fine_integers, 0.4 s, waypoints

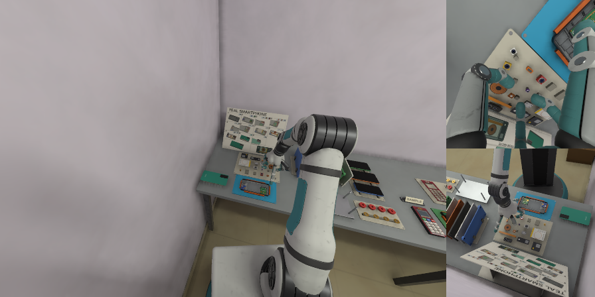R 612 -126 46, 7 12 -99, 48 87 14, 40, tips 0 -30 133, 111 -36 130, 16 22 132, -16 22 132, -112 -37 130. Base. Camera 26 183 780, 73 -2 -69, -3 -100 0
61216,-12623,4621,7665,29979,2041,3959,0,-2963,13254,11109,-3619,13030,1567,2159,13240,-1599,2186,13232,-11217,-3664,12964,0,0,0

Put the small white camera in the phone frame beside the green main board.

58584,-14255,3366,-2010,30797,1470,1732,0,-1508,13271,11213,-3691,12885,1009,1426,13283,-1046,1449,13274,-11281,-3693,12901,-56,5,0
